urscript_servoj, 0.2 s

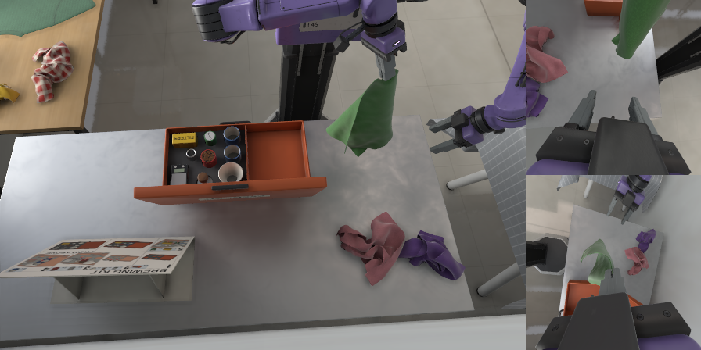R joints 117 21 100 98 -40 -100 0, 425 64 446, 21 35 -91, 88 33 33, 2. L joints 131 61 34 98 -17 -78 -69, 479 275 198, -12 -51 -85, -97 23 0, 60. Torso joints 836. Base. Camera 958 -258 1111, -40 2 -92, 7 100 -1
servoj([2.0473, 0.3682, 1.7519, 1.7080, -0.6973, -1.7404, -0.0016]) # right
rq_move(248) # right
servoj([2.2785, 1.0568, 0.5996, 1.7161, -0.2977, -1.3636, -1.2032]) # left
rq_move(91) # left
set_torso([0.836])
set_base([0.000, 0.000, 0.0000])

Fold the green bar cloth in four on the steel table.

servoj([2.0255, 0.3656, 1.7826, 1.7154, -0.6923, -1.7859, -0.1598]) # right
rq_move(255) # right
servoj([2.2261, 0.9867, 0.6419, 1.6354, -0.2321, -1.4211, -1.2582]) # left
rq_move(87) # left
